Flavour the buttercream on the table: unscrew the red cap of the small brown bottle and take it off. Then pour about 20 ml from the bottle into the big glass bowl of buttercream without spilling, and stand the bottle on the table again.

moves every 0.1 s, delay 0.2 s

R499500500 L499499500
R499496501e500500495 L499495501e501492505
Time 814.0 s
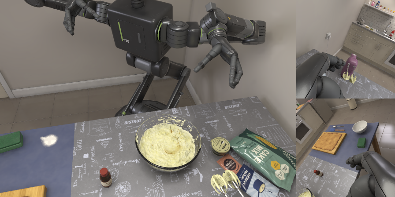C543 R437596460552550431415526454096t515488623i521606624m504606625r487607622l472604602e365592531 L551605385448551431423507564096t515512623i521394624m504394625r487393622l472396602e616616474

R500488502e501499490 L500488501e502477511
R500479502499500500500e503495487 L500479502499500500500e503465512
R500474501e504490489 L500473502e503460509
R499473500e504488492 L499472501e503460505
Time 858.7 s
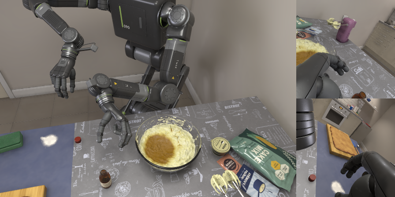C543 R420649416496595468476469408038t515520625i524574626m506573625r490540566l478539559e374587507 L469656361479551417403502525062t515492624i523416625m506415626r490460566l479461560e519666434

hold
hold
hold
hold
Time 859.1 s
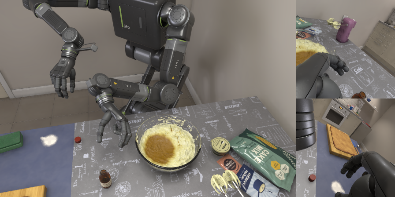C543 R420649416496595468476469408038t515520625i524574626m506573625r490540566l478539559e374587507 L469656361479551417403502525062t515492624i523416625m506415626r490460566l479461560e519666434

hold
hold
hold
hold
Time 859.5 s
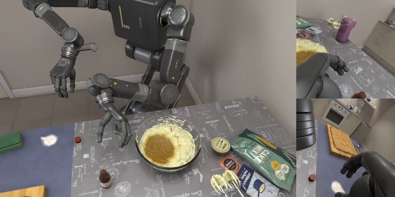C543 R420649416496595468476469408038t515520625i524574626m506573625r490540566l478539559e374587507 L468656361479551417403502525062t515492624i523416625m506415626r490460566l479461560e519666434

hold
hold
hold
hold
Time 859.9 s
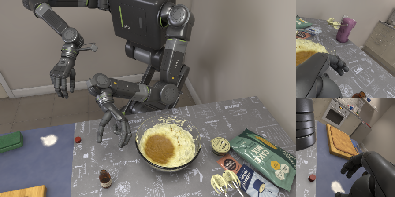C543 R420649416496595468476469408038t515520625i524574626m506573625r490540566l478539559e374587507 L468656361479551417403502525062t515492624i523416625m506415626r490460566l479461560e519666434

done
